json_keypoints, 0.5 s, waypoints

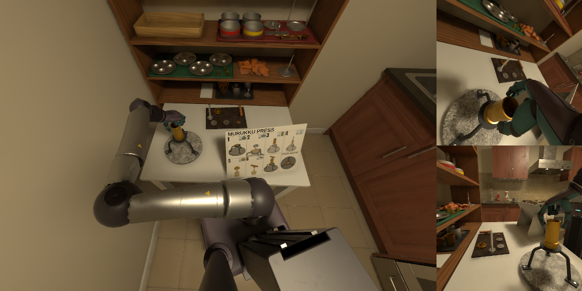R 544 200 224, -1 1 -100, 48 -88 -2, 60, tips 15 9 124, 24 84 126, 6 84 126, -10 40 63, -22 40 56. Base. Camera 7 136 835, 49 -16 -85, -31 -95 0
{"arm": {"points": [545.3, 198.3, 344.1, 525.0, 234.7, 224.7, 562.9, 164.7, 223.5], "thumb": [15.3, 9.3, 124.4], "index": [24.0, 83.9, 125.7], "middle": [6.5, 83.9, 125.8], "ring": [-10.0, 40.1, 62.7], "little": [-22.1, 40.3, 55.8]}, "base": [0.0, 0.0, 0.000]}

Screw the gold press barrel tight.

{"arm": {"points": [543.0, 199.0, 342.9, 503.0, 200.2, 223.1, 581.7, 197.2, 222.6], "thumb": [15.4, 9.3, 124.5], "index": [24.0, 82.9, 125.7], "middle": [6.4, 84.8, 125.9], "ring": [-9.9, 40.5, 66.1], "little": [-21.9, 39.9, 59.1]}}
